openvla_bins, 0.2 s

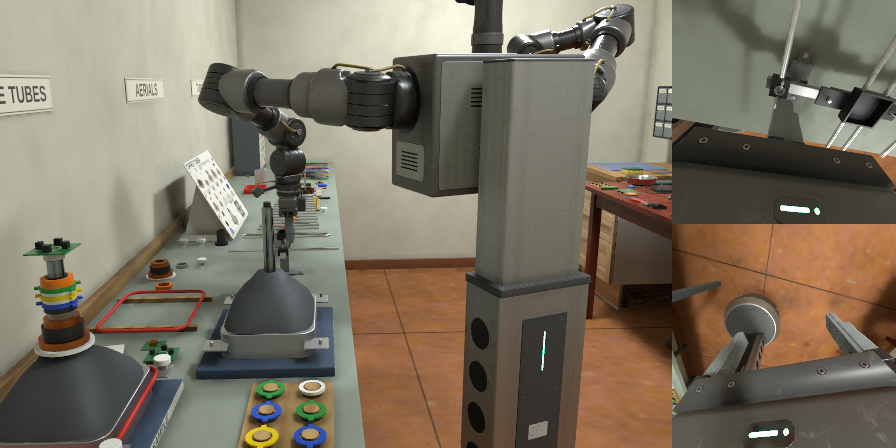R 520 -207 1732, 2 97 23, 88 -12 45, 110. L -125 40 1621, 1 97 22, -2 -22 97, 0. Base. Camera 516, -2 -97 -23

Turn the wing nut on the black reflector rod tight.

128 128 128 128 128 128 255 126 131 117 128 128 128 0 128 128 128
